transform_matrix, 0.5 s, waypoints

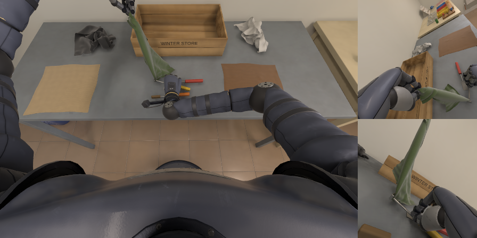R 555 52 30, 59 7 -80, 81 -5 59, 0, tips 13 45 123, 21 48 125, 8 51 128, -12 54 121, -27 48 109. L 655 183 295, 6 -12 -99, -46 88 -14, 0, tips 15 -54 118, 23 -57 125, 4 -48 122, -12 -50 122, -28 -52 110. Base. Head 0 66. Camera 110 0 596, 41 0 -91, 0 -100 0
right matrix: -0.006 0.805 0.593 0.555 0.996 -0.045 0.071 0.052 0.084 0.591 -0.802 0.030; gripper: 0.000; thumb: 0.013 0.045 0.123; index: 0.021 0.048 0.125; middle: 0.008 0.051 0.128; ring: -0.012 0.054 0.121; little: -0.027 0.048 0.109
left matrix: -0.888 -0.456 0.062 0.655 -0.461 0.879 -0.125 0.183 0.002 -0.139 -0.990 0.295; gripper: 0.000; thumb: 0.015 -0.054 0.118; index: 0.023 -0.057 0.125; middle: 0.004 -0.048 0.122; ring: -0.012 -0.050 0.122; little: -0.028 -0.052 0.110
base: 0.000 0.000 0.000
head: 0.001 1.150

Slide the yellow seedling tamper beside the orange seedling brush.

right matrix: -0.005 0.807 0.591 0.556 0.996 -0.047 0.072 0.051 0.086 0.589 -0.803 0.029; thumb: 0.018 0.067 0.112; index: 0.020 0.035 0.119; middle: 0.004 0.042 0.122; ring: -0.012 0.052 0.120; little: -0.027 0.051 0.109
left matrix: -0.887 -0.457 0.062 0.656 -0.461 0.879 -0.125 0.182 0.003 -0.140 -0.990 0.313; thumb: 0.020 -0.076 0.103; index: 0.020 -0.034 0.115; middle: 0.005 -0.045 0.120; little: -0.028 -0.051 0.110
